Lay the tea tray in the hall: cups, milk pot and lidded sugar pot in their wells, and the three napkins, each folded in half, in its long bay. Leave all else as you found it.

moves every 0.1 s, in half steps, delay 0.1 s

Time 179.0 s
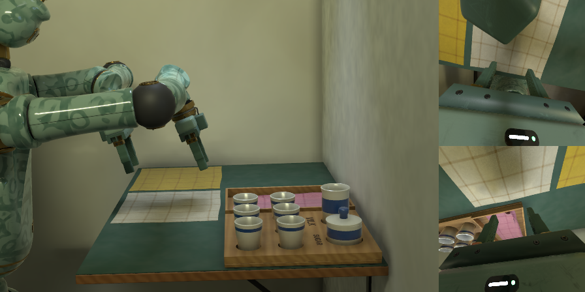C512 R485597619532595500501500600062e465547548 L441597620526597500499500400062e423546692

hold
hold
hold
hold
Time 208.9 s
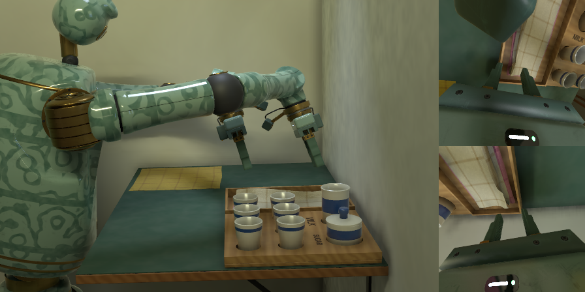C512 R558601623532592478501522597040e498546576 L513601623526594477499477403040e460563695

hold
R493496495500500500510 L494496496502500499510
R486492489502500499522 L485492492503500501522
R476486483504500500500 L474488484504500500500
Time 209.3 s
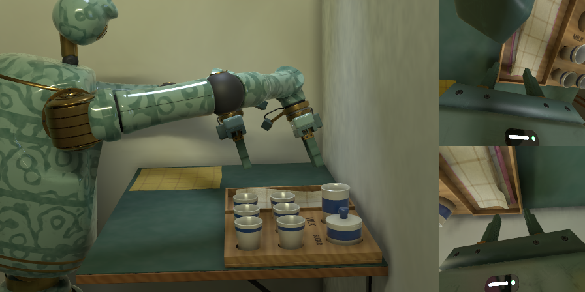C512 R557600622532592478501522597061e499546575 L513600623526594478498478403062e461563694

R466482476509500500500 L466484476509500500500
R458482469513500500500e516496414 L459482471513500500500
R452482466518500500500e513500409 L453484467518500500500
R452486466521500501500 L451486468521500501500
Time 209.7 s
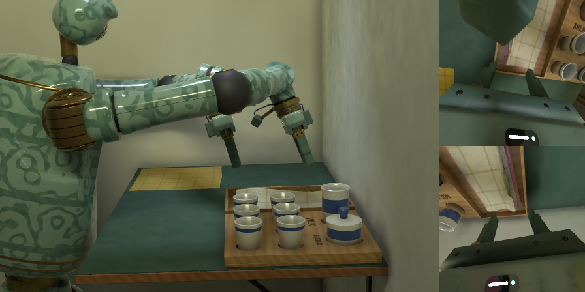C512 R550597617533593486501514599062e502543561 L505597618526595485499485401062e462557691

R450486467521500501500 L450486467521500501500
R450490467516500501500 L450490467518500500500e509460455
R450494467510500502500 L450492467511500499500
R454496469 L453494472504500500500
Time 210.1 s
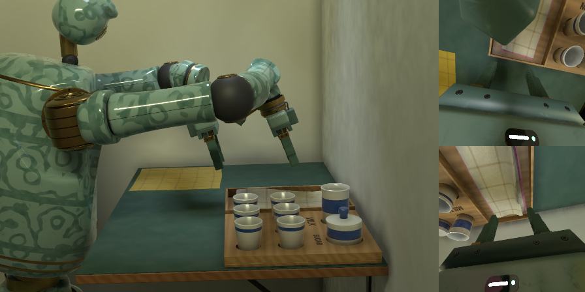C512 R538594609533594499501500600062e502544539 L493594609526596499499500400062e465545680

R458496474 L458494474
R470496479 L470496479
R480498486 L480498487
L490500494
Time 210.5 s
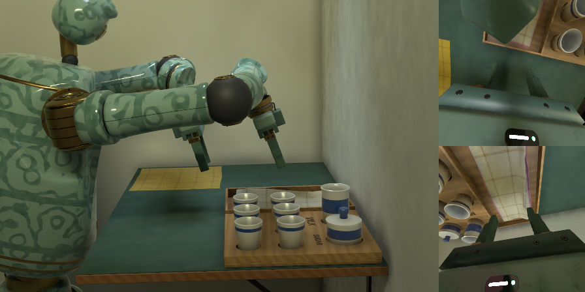C512 R531594604533595499501500600062e501544533 L487593605526597500499500400062e465542677

R496500500500500500500
hold
hold
hold
R500498500 B497500506
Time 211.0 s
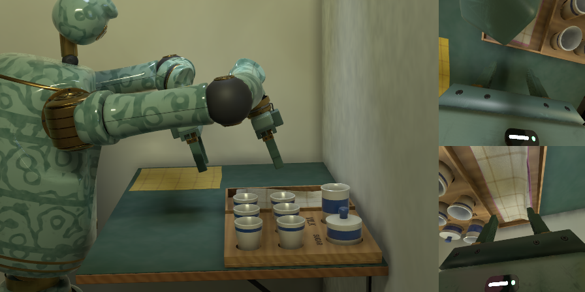C512 R531594604533595500501500600062e501544533 L486594605526597500499500400062e465542676

B492500518
B486499531
B480499542
B475498552
